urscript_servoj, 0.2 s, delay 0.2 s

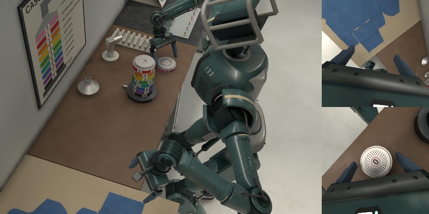R joints 86 93 -110 112 -70 80 -118, 251 -381 806, -32 39 -86, 76 65 1, 110. L joints 121 105 -95 123 -86 93 -132, 335 447 1014, 36 -8 -93, 45 -86 25, 110. Torso joints 336. Base. Camera 344 1127 2141, -4 -67 -74, -100 -3 9
servoj([1.4990, 1.6226, -1.9223, 1.9488, -1.2295, 1.3912, -2.0668]) # right
rq_move(0) # right
servoj([2.1178, 1.8400, -1.6664, 2.1397, -1.4959, 1.6314, -2.3008]) # left
rq_move(0) # left
set_torso([0.336])
set_base([0.000, 0.000, 0.0000])

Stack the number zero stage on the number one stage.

servoj([1.4460, 1.5800, -1.9578, 1.9123, -1.2484, 1.3120, -2.0865]) # right
set_base([0.000, 0.000, 0.0001])
